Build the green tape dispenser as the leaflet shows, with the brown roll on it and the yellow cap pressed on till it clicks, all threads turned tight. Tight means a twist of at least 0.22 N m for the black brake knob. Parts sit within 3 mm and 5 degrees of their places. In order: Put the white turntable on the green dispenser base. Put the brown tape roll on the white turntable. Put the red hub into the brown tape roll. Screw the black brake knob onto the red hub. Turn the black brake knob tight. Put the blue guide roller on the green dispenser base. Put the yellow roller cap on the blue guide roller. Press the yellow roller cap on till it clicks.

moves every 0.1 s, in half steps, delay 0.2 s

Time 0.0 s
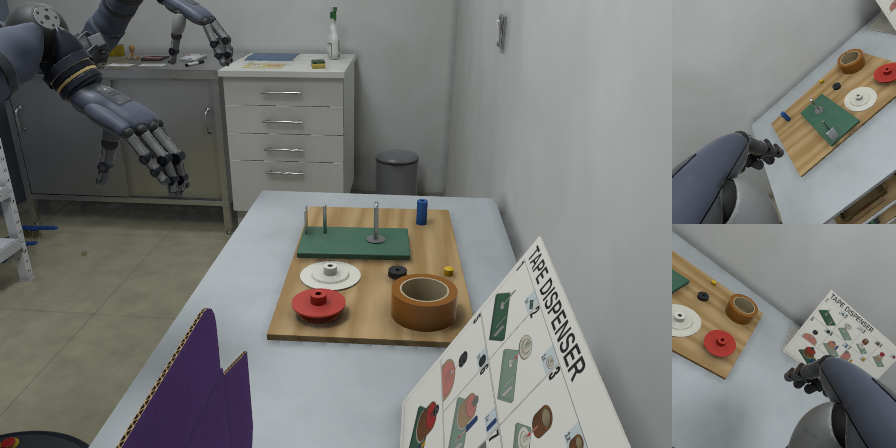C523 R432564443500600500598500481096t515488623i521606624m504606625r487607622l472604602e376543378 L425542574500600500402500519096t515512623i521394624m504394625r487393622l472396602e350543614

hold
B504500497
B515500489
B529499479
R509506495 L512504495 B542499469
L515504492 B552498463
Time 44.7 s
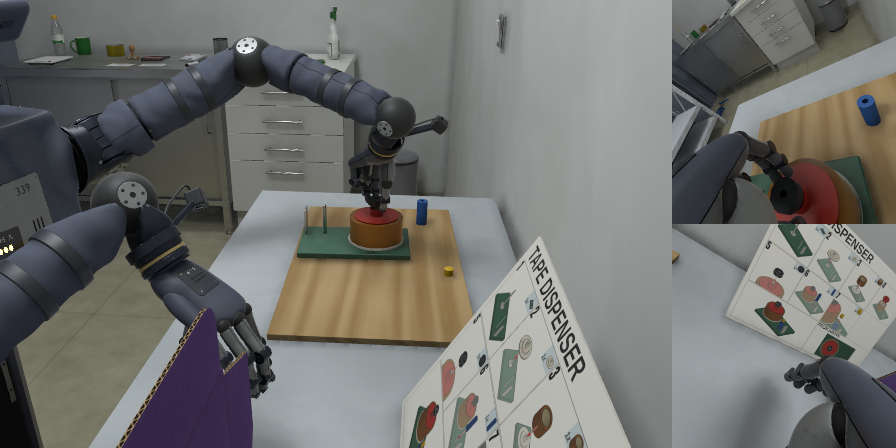C523 R465607397500600500590500457096t515488623i521606624m504606625r487607622l472604602e395586348 L519607532500600500544500410040t515481624i523426625m507425625r490460566l479461560e458539542

L500500500500424500500t500496500i500505500m500505500
L501498499500468500500t500496500i500499500m500505500
Lt499500500i500501500m499501500
Lt500494498i500504499m499504498r500500499l500500499
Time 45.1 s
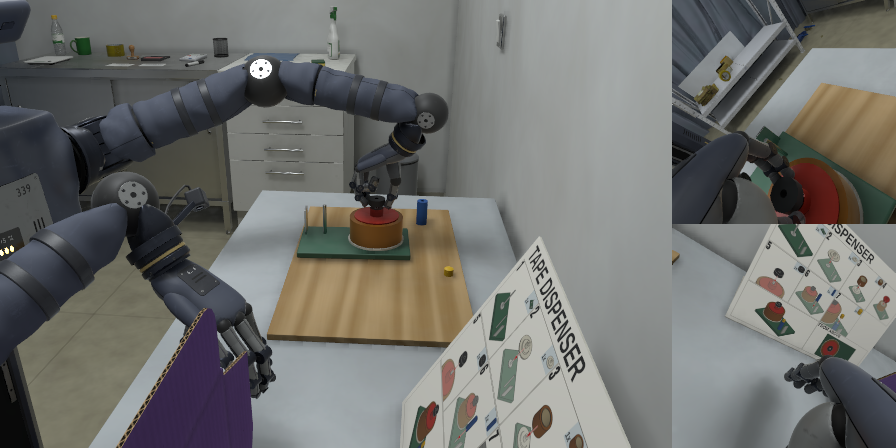C523 R465607397500600500590500457096t515488623i521606624m504606625r487607622l472604602e395586348 L519607533500600500589500455032t515476624i524429626m507429626r490460566l479461560e465546531

Lt501487497i499508498m499507497r500500497l500500497
Lt501490498i499506499m500506498
L500500500500514500500t501489497i499508498m500506498r500500497
L500500500500556500500r500500497l501499497
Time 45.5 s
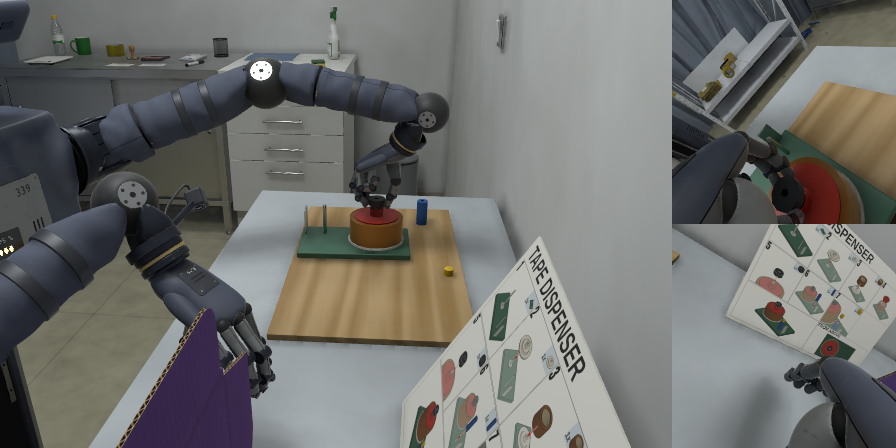C523 R465607397500600500590500457096t515488623i521606624m504606625r487607622l472604602e395586348 L519607532500600500589500455028t516473624i524430625m506431625r490460563l479461557e465547530

L501500501500594500500t500488497i499509498m500507498
L501500501499610499500t501486496i499510497m500508497r500500497
L501500501499612499500t501485496i499511498m500509497r500500497l500500498
L501500501500612500500l500500498
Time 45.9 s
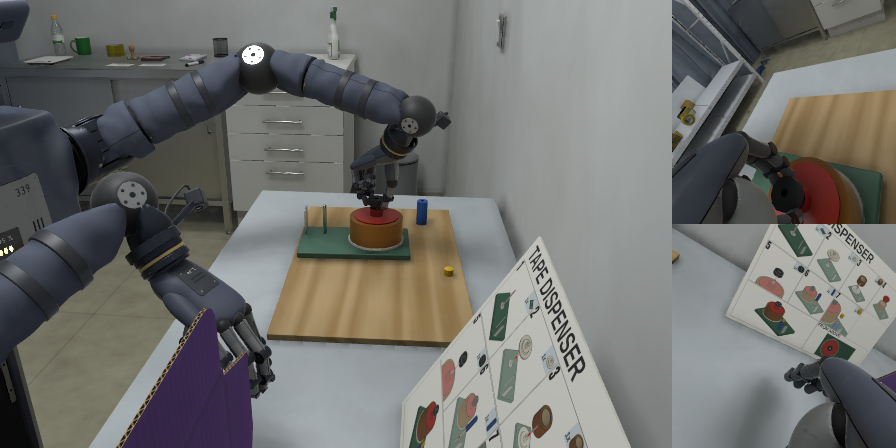C523 R465607397500600500590500457096t515488623i521606624m504606625r487607622l472604602e395586348 L519607532500600500559500419027t515473624i524430625m506431625r491460561l479460555e462540533

L501498501500612500500t503484496r499499497l500500498
L503500500500612500500i499509498m500508498l500499498
L503500500500612500500
L503500500499612499500
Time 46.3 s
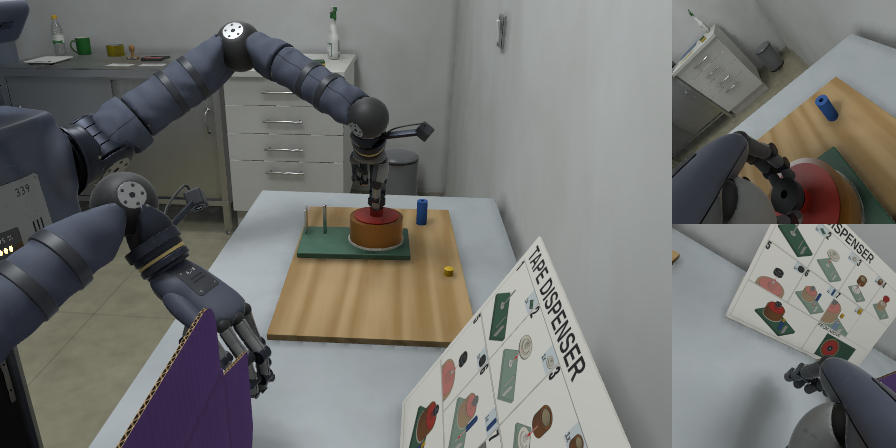C523 R465607397500600500590500457096t515488623i521606624m504606625r487607622l472604602e395586348 L519607533499600500469500405027t514474624i524432625m506432625r490459557l479460552e449532552

L503500500499610499500t503482495r500498499l500499499
L501500499499608499500
L501500499500604500500e446576577
L501500499500598500500
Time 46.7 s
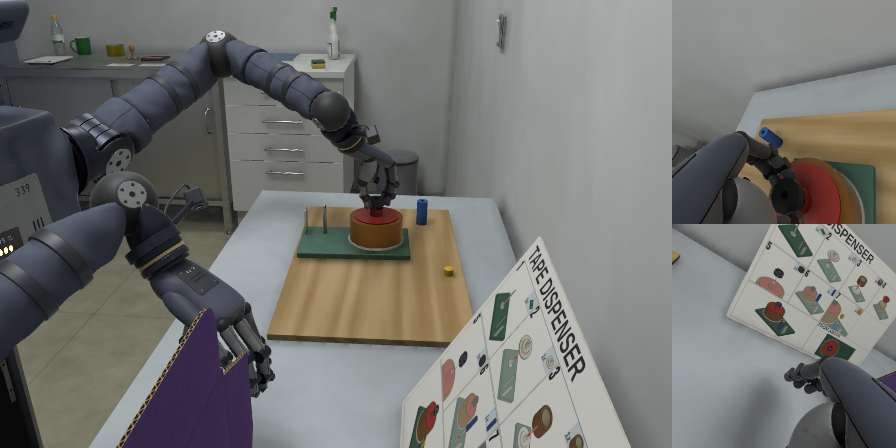C523 R465607397500600500590500457096t515488623i521606624m504606625r487607622l472604602e395586348 L519607533499600500409499458027t514474624i524432625m506432625r490458556l478458551e435543573

L501500499500590500500e472578541
L503500497499586499500
L503500497499584499500
L501502499500582500500t504482495m501505498
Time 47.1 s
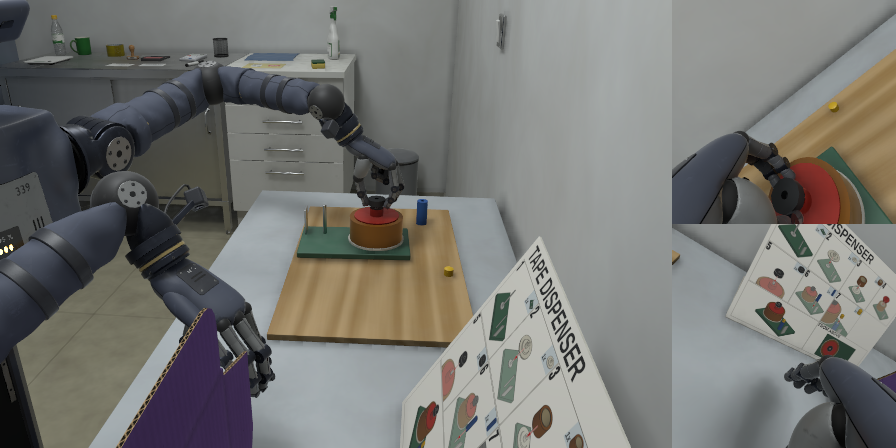C523 R465607397500600500590500457096t515488623i521606624m504606625r487607622l472604602e395586348 L519607533500600500402500518027t514474624i524432625m506433625r490457556l478458551e429556582

L500502500500582503500
L499500499500582503500
L499500499499584501500
L499500499500590500500
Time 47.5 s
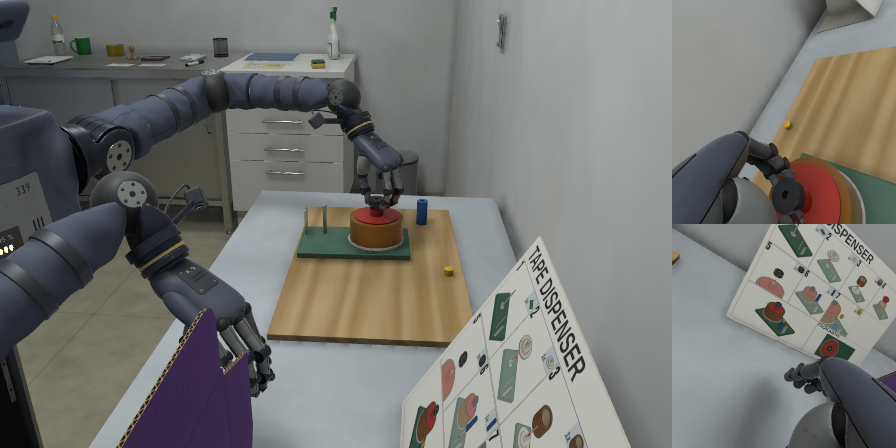C523 R465607397500600500590500457096t515488623i521606624m504606625r487607622l472604602e395586348 L519607533500600501430499571027t516475624i524432625m506433625r490457556l478458551e431560582

L500500497500596500500t502484496i498507498m500505498
L500500497500604500500t500494499i499503499m500502499
L500500497497604500500t500501500i500501500m499500500
L499500496497538500500t500503500i501499500m500499500
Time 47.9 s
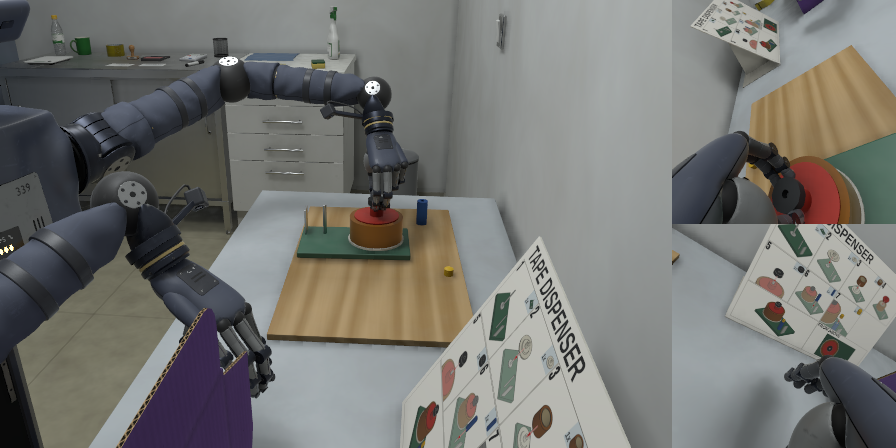C523 R465607397500600500590500457096t515488623i521606624m504606625r487607622l472604602e395586348 L519607533500600501501499600028t516474624i524431625m506432625r490457556l478458551e447551567

L499500499500450500500t499503500i500497500m500497500
L496498504503404500500t499502500i500495500m501495500
L496498504500398500500t500502500
L500500500499404499500m500497500r500501501l500501501
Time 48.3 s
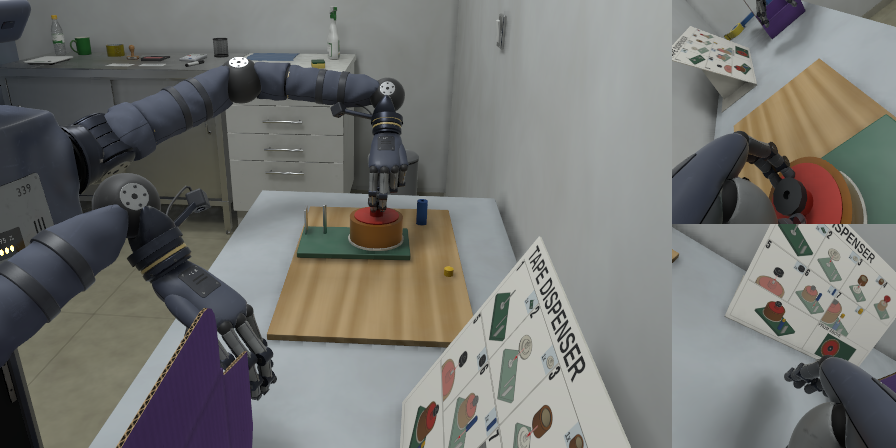C523 R465607397500600500590500457096t515488623i521606624m504606625r487607622l472604602e395586348 L519607533499600501486499599035t516478624i524428625m506429625r490457556l478458551e443552571

L502502496499412499500t500501500r500503503e443532547
L502500496501416499500r500502506l501502505
L500498497500418500500l500501504
L500498497499418499500r500500503l501501506
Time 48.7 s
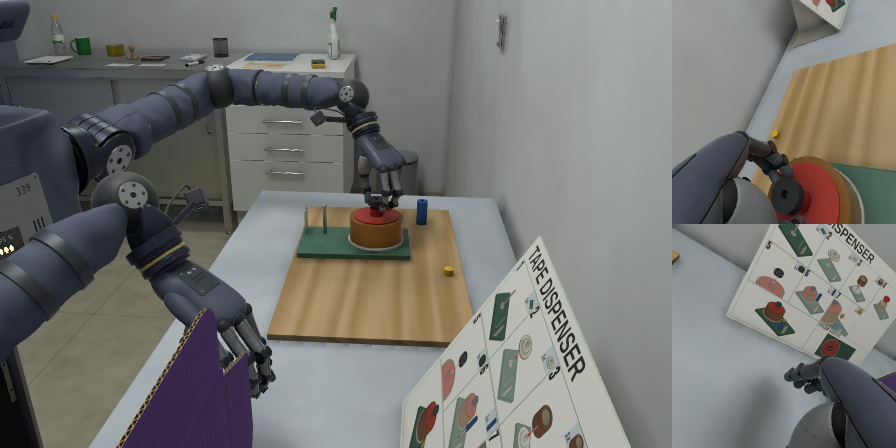C523 R465607397500600500590500457096t515488623i521606624m504606625r487607622l472604602e395586348 L519607533499600500433499574039t516480624i524426625m506426625r490459558l478459552e433557580

L501498499500418500500t499501500r500500502e488450495
L500498500500418500500r500500502l501501503e502448485
L499500499500418500500r500500502l500500502e517474483
L500500500500414500500r500500502e531482475
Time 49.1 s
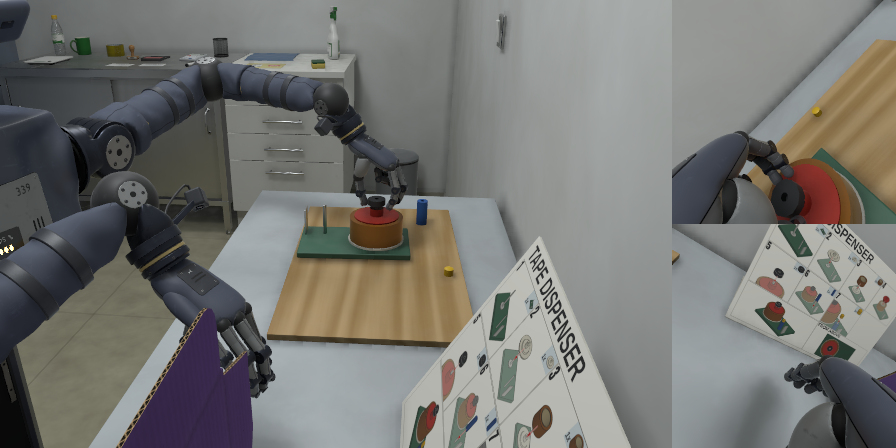C523 R465607397500600500590500457096t515488623i521606624m504606625r487607622l472604602e395586348 L519607532499600500403500523039t515480624i524426625m506426625r490460563l479461558e428553582

L501500501500404500500r500500502l500500501e546452452
L500500500500396500500r500500502
L500498497501390499500
L500498497501388499500
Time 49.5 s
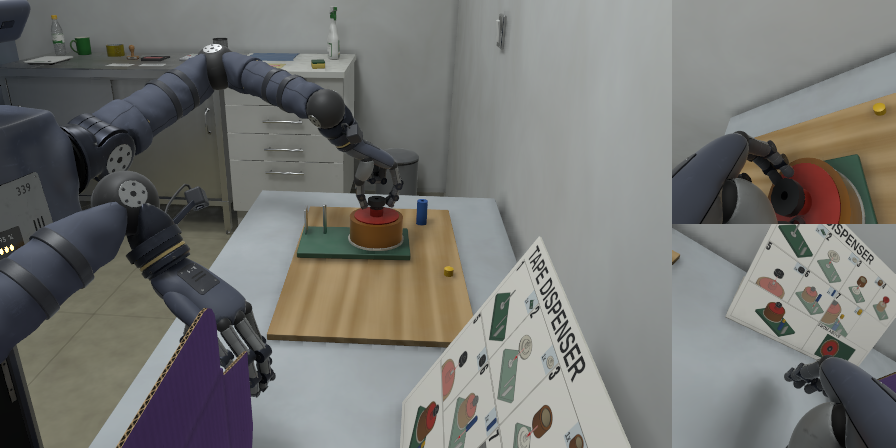C523 R465607397500600500590500457096t515488623i521606624m504606625r487607622l472604602e395586348 L519607533500600500415499448040t515481624i524426625m506426625r490460565l479461560e437541571

L501500499500388500500
L501500501499388501500
L500500500499388501500
L499498499500388500500
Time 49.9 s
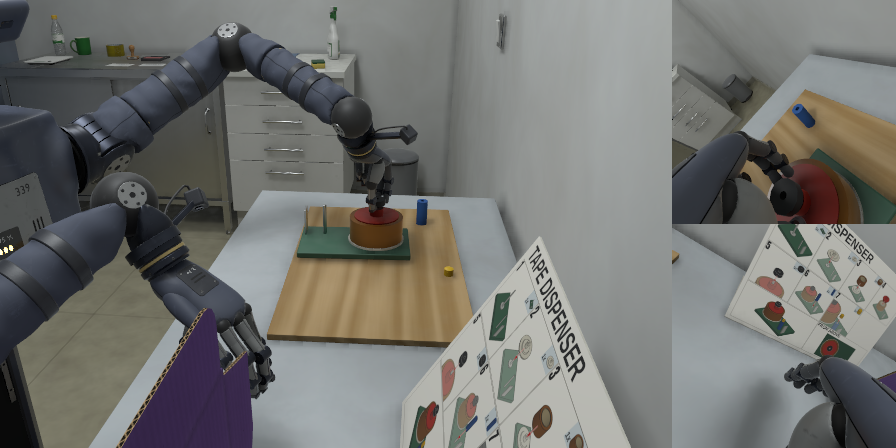C523 R465607397500600500590500457096t515488623i521606624m504606625r487607622l472604602e395586348 L519607532500600500471500404040t515481624i524426625m506426625r490460566l479461560e448533555

L500498500500388500500
L500500500500390500500t500495500i500505500m500504500
L501502501500390500500
L501500501500404500500i500505500m500504500
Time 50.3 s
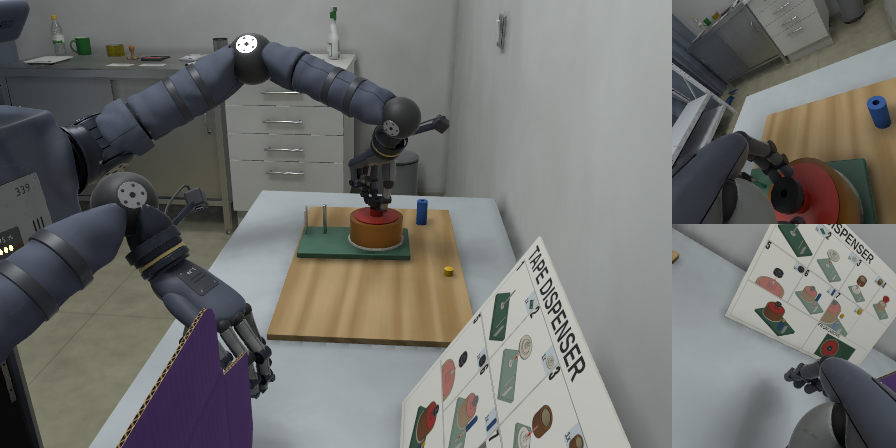C523 R465607397500600500590500457096t515488623i521606624m504606625r487607622l472604602e395586348 L519607532500600500560500420038t515480624i524427625m506427625r490460566l479461560e461539535

L500498500500444500500t500496500i500502500m500504500
Lt500496500i499500500m500500501
Lt500496499i499503499m500502499
Lt501489497i499507498m500506497r500500497l500500497
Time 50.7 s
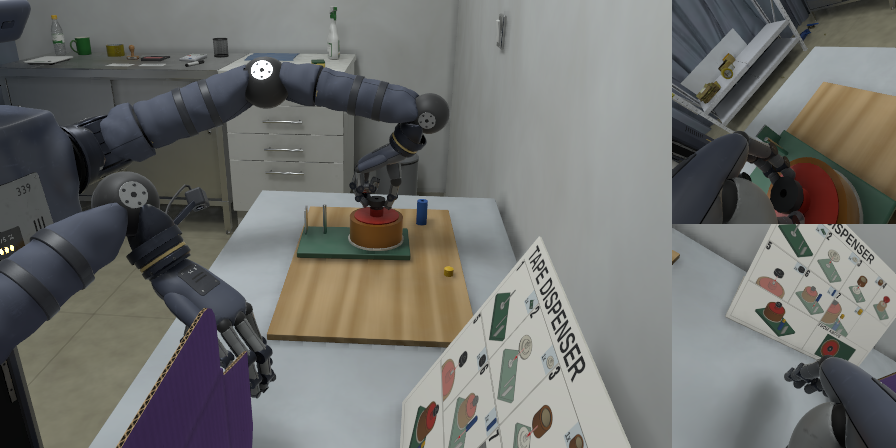C523 R465607397500600500590500457096t515488623i521606624m504606625r487607622l472604602e395586348 L519607532500600500590500455030t515475624i524430626m506430626r490460566l479461560e465547531

L500500500500514500500t501482494i499511497m500509496l501500497
L500500500500556500500t501483495r500500497
L500498500500594500500t501483496i498511498m499509498r500500497l501499497
L500498500499608499500r500500497e459438539
